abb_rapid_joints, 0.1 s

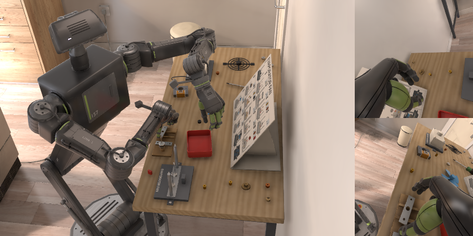R joints 71 -7 -92 98 85 -57 -5, 198 208 907, -18 -7 -98, -33 94 -1, 83, tips 15 -2 125, 24 96 125, 6 96 125, -10 40 66, -21 39 60. L joints 91 57 -74 122 72 -79 48, 461 181 1082, 0 -1 -100, -95 30 0, 28, tips 15 -25 125, 24 -69 125, 6 -68 125, -10 -40 66, -21 -39 59. Torso joints 437. Base. Camera 1207 -816 2193, -51 56 -65, 78 62 -7
T_ROB_R: MoveAbsJ [70.5,-6.7,-92.4,97.9,84.9,-56.9,-5.0], vmax, fine, tool0;
T_ROB_R: g_MoveTo 82.9;
T_ROB_R: Set_thumb [15.2,-2.2,124.5];
T_ROB_R: Set_index [23.8,95.6,125.2];
T_ROB_R: Set_middle [6.1,95.8,125.4];
T_ROB_R: Set_ring [-9.7,40.1,66.2];
T_ROB_R: Set_little [-21.4,38.8,59.6];
T_ROB_L: MoveAbsJ [91.0,57.2,-73.9,121.5,72.3,-78.6,47.6], vmax, fine, tool0;
T_ROB_L: g_MoveTo 28.1;
T_ROB_L: Set_thumb [14.8,-25.4,124.6];
T_ROB_L: Set_index [23.6,-68.7,125.0];
T_ROB_L: Set_middle [5.8,-68.4,125.2];
T_ROB_L: Set_ring [-10.2,-40.0,65.9];
T_ROB_L: Set_little [-21.4,-39.3,59.2];
Set_torso [437.0];
Set_base [0.0,0.0,0.0];

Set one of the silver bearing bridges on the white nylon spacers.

T_ROB_R: MoveAbsJ [70.1,-6.6,-92.7,97.7,84.6,-56.6,-5.6], vmax, fine, tool0;
T_ROB_R: Set_thumb [15.2,-2.1,124.6];
T_ROB_R: Set_index [23.8,95.7,125.2];
T_ROB_R: Set_middle [6.0,95.9,125.4];
T_ROB_R: Set_ring [-9.8,40.1,65.9];
T_ROB_R: Set_little [-21.2,38.7,59.6];
T_ROB_L: Set_thumb [14.9,-25.3,124.2];
T_ROB_L: Set_index [23.6,-68.9,125.0];
T_ROB_L: Set_middle [5.8,-68.5,125.2];
T_ROB_L: Set_ring [-10.2,-39.9,65.9];
T_ROB_L: Set_little [-21.1,-39.3,59.3];
